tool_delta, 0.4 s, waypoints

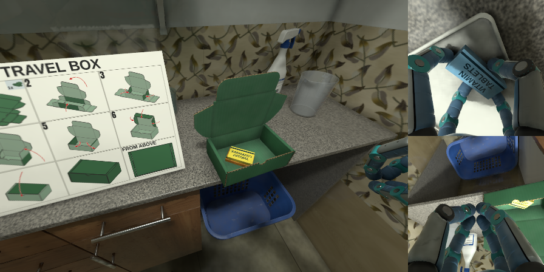R 243 180 112, 8 91 40, -69 -24 68, 7, tips 0 -10 123, 10 0 127, 0 10 123, -10 0 123. L -691 339 198, 1 100 2, -83 1 -55, 31, tips 0 28 123, 44 0 123, 0 -16 124, -40 0 123. Base. Head 12 42. Camera 356, 0 67 74, 100 0 0

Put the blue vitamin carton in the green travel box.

R500501500500500500501t500499500i500500500m500500500r500500500 L500502470500500500482t500488496i482500497m500516492r517500496 B500500500
